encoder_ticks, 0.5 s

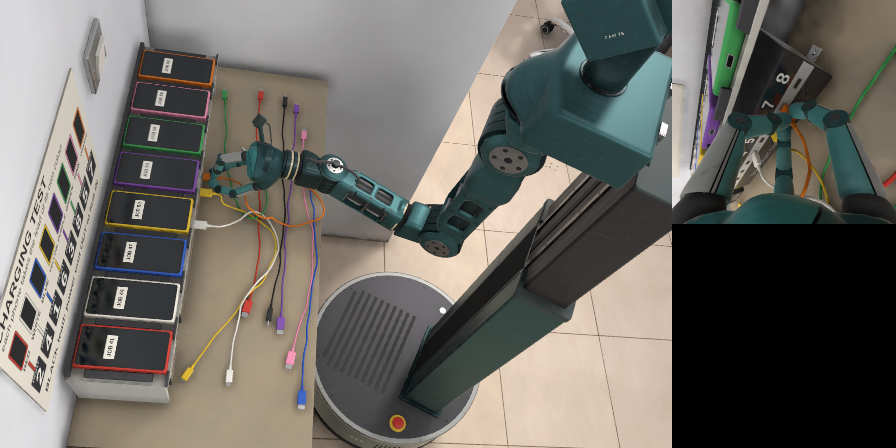R joints -1 -4 104 -85 21 -89, 569 99 67, 80 36 -48, -45 -17 -88, 4, tips 0 1 145, 14 8 152, -13 7 151. Torso joints 663. Base. Camera 205 733 1228, 7 -49 -87, -89 -41 17
2035,2002,3231,1078,2292,1036,4,0,1,145,14,8,152,-13,7,151,663,0,0,2048

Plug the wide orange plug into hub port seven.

2029,2015,3216,1093,2287,1019,4,0,4,143,-12,-7,135,12,-7,135,663,0,0,2048
